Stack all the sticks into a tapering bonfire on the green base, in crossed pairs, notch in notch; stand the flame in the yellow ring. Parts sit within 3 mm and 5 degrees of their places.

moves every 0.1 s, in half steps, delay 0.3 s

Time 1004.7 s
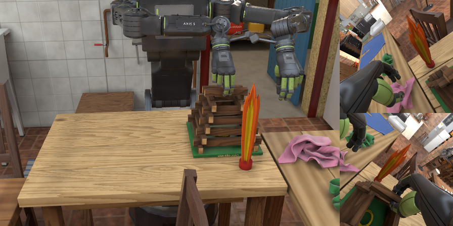C528 R547630536500600499504499400013t515532624i524560625m507560625r490542556l478542551e468579570 L593629529499600500493500600031t515476624i524431625m506430625r490460566l478460559e629589620

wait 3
R496498502
R493498502
hold
R497496503
hold
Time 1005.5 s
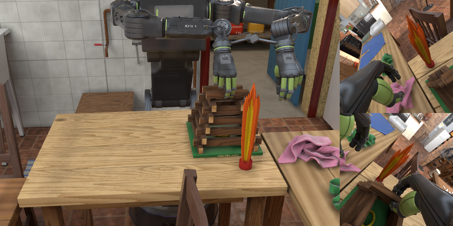C528 R547632536500600499504499400013t515532624i524560625m507560625r490542556l478542551e469580570 L593629529499600500493500600031t515476624i524431625m506430625r490460566l478460559e629589620

hold
R499500501501498501500
R499508501
R499512501501500501500
R499512501
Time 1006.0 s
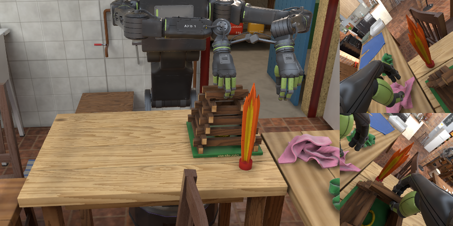C528 R547632536500600499504499400013t515532624i524560625m507560625r490542556l478542551e469580570 L593629529499600500493500600031t515476624i524431625m506430625r490460566l478460559e629589620

R499512501
R499512501
R497508503
R497502503
hold
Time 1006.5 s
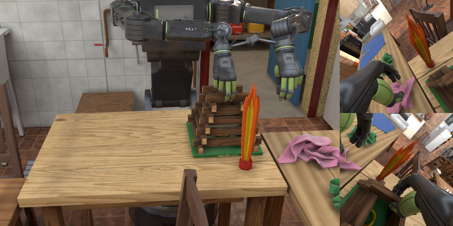C528 R547635536499600500504500400013t515532624i524560625m507560625r490542556l478542551e470582570 L593629529499600500493500600031t515476624i524431625m506430625r490460566l478460559e629589620

hold
R497498503t501512496i499495498m499494497r500501500 Lt500507500i500493500m500494500
R497500503t500504499i500498499m500498499e503512500 Lt500508500i500492500m500493500
Rt500499500i500501500m500501500r500499500e503514500
Rt500497500i500503500m500503500r500499500 Lm500497500
